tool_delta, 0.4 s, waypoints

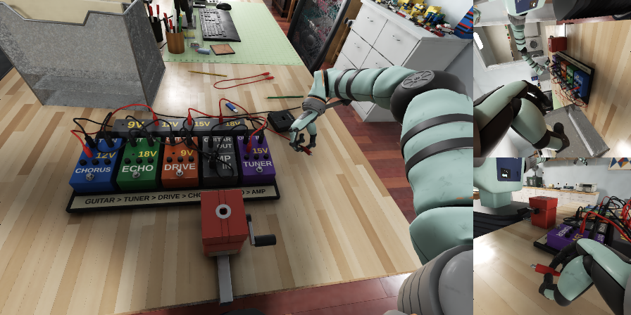R 228 428 389, 21 75 -63, -95 0 -32, 2, tips 15 28 90, 16 48 91, 6 37 54. L -545 182 95, -9 64 76, -99 1 -12, 20, tips 13 -17 91, 14 -62 92, 5 -37 62. Base. Head -24 38. Camera 482, 7 77 64, 100 -10 0

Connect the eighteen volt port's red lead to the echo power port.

R514482472500500500498t501504498i501496498m500501499 L500500500500500500499t500500500m500500500 B500500500
